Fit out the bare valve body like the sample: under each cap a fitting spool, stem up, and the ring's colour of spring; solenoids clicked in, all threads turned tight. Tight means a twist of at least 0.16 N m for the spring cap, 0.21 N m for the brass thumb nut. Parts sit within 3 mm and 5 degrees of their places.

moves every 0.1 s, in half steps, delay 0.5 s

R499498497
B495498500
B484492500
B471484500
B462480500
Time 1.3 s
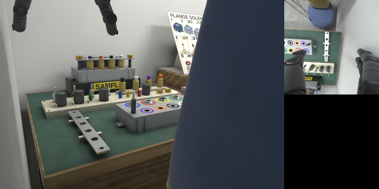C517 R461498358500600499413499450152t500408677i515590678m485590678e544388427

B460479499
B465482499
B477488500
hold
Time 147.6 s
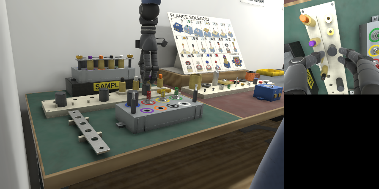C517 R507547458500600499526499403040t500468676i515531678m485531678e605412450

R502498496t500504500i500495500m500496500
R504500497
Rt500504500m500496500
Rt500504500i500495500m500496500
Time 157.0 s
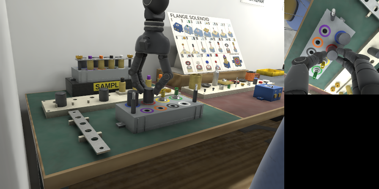C517 R507544410499600501412498548025t500475676i515523678m485524678e599419452

R500500500501406498500t500498500i500504500m500502500
R500500500499406497500t500498500e501488494
R500498500499406497500m500501500
R498496499500406500500e498482490
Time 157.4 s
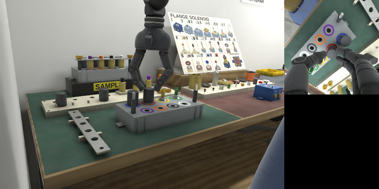C517 R507541410498600500403498524028t500474676i515523678m485525678e601418452

R498498499500406500500
R498498499502406501500e495482488
R496498498502406501500
R497498496501408498500e493484487
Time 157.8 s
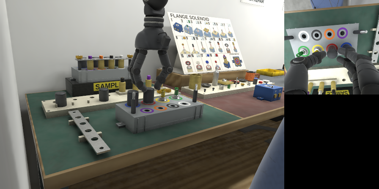C517 R508541410499600499411499455033t500472676i515528678m485527678e601414450

R497498496500406500500
R497496496500406500500e497482487
R499496497500406500500
R496498495500406500500e494478486
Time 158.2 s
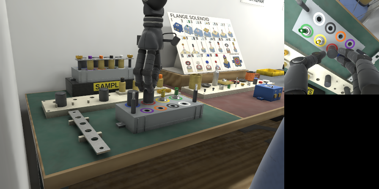C517 R507541411500600499464499407034t500471676i515528678m485528678e600409447

R497498496502408501500
R497498496502406501500
R499498497500406500500e497484487
R497498496500406500500
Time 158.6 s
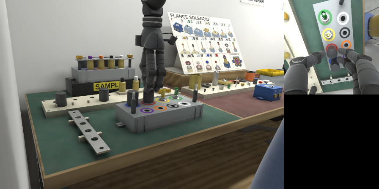C517 R507541410500600499535499406034t500471676i515528678m485528678e598405444

R498498495500406500500e495480484
R500498496500406500500
R500496496500406500500e497480485
R500498496500408500500
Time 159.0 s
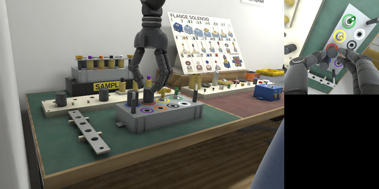C517 R506541410500600500588500453034t500471676i515528678m485528678e596400440

R500498496500406500500e495482484
R502498496500406500500
R502498496500406500500e495482484
R502498496498406499500
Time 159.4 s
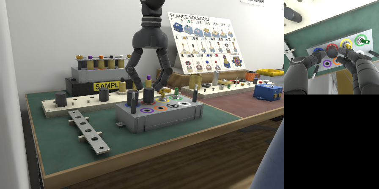C517 R506541410500600500597500524034t500471676i515528678m485528678e595395436

R501498498500406500500e494482481
R502500496499408502500
R502502496500410500500e492486485
R503506499500420500500
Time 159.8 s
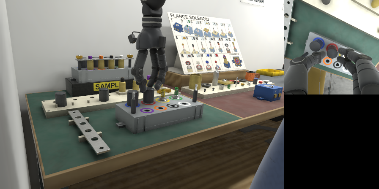C517 R506541410500600500557500582034t500471676i515528678m485528678e593391432

R501508498500438500500e489494490
R501504498500466500500
hold
hold
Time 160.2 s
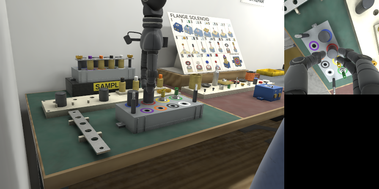C517 R507542410500600499489501599034t500471676i515528678m485528678e592386427

R499498497500504500500i500499500m500499500
Rt500504500i500496500m500495500
R499500497500506500500
R499498497500510500500i500496500m500495500
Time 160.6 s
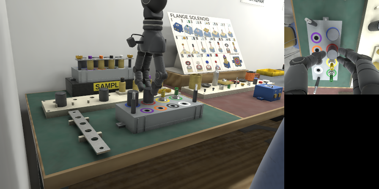C517 R507543410500600499452500588034t500471676i515528678m485528678e590384424

R499498497500518500500t500499500i500500501m500499500
R500498496500532500500t500504499i500496499m500496499
R497498496500560500500t500510497i500492497m500492497e502514514
R497498496501584498500t500514495i500489496m500489496
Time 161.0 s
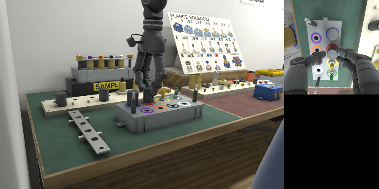C517 R507543410500600499454501589031t500473676i515526678m485525678e590384425

R497498496501594498500
R496498495502598501500t500513496i500489497m500489497e507526526
R496498498502598501500
R496496498500596500500e507524522
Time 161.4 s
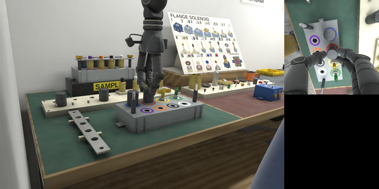C517 R507543410500600499474501596028t500474676i515525678m485524678e591385426

R496498498500596500500
R496498498501598498500
R498498499501598498500e505524521
R498498499500596500500
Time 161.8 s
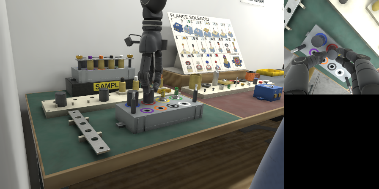C517 R507543410500600500545500589025t500476675i515524678m485523678e592390431

R498498499500596500500e508524520
R500498500500596500500
R501498498501594498500
R501498498501594498500e502522517
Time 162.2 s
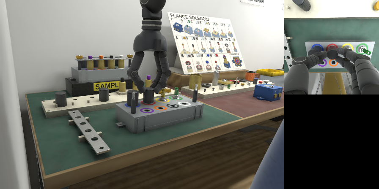C517 R506543410500600499594500535025t500476676i515524678m485523678e594395436

R501498498501592498500
R501498498500594500500
R503498499500594500500e508522515
R502498496501594498500
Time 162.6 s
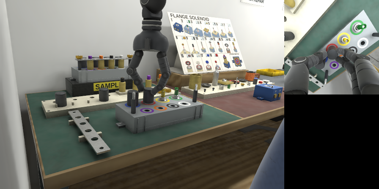C517 R506543410500600499593500462025t500476676i515524678m485523678e596400440

R502496496501592498500
R502498496500592500500e507524517
R504498497500592500500
R503496495498592499500e504522513
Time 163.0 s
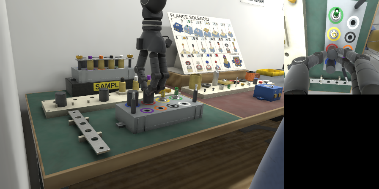C517 R507544411499600499545499411025t500476676i515524678m485523678e597405444

R503498495498594499500
R503498495501592498500e504522513
R503496495501594498500
R501498494500592500500e504522513
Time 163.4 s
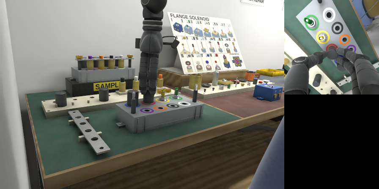C517 R507544411499600500476500403025t500476676i515524678m485522678e598409446

R501498494500592500500
R501496494500594500500e503520511
R498498495500594500500
R498498495500592500500e503522513
